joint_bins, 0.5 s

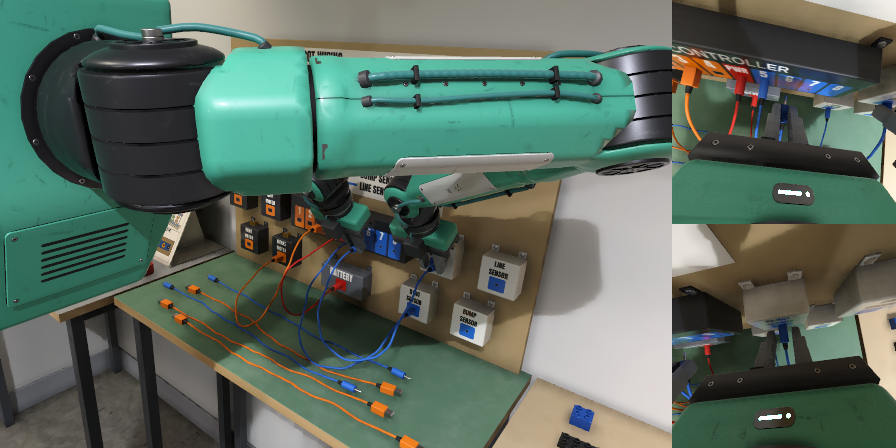R joints 96 44 -121 109 -134 54 -94, 646 -226 999, 56 1 -83, 0 -100 -1, 23. L joints 88 7 -111 95 -132 73 -79, 622 -63 998, 58 0 -81, 0 -100 -1, 11. Torso joints 760. Base. Camera -146 -589 1385, 75 57 -35, 62 -79 5

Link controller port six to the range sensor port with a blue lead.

127 128 129 128 125 127 130 43 128 128 129 122 130 125 123 0 128 128 128 128
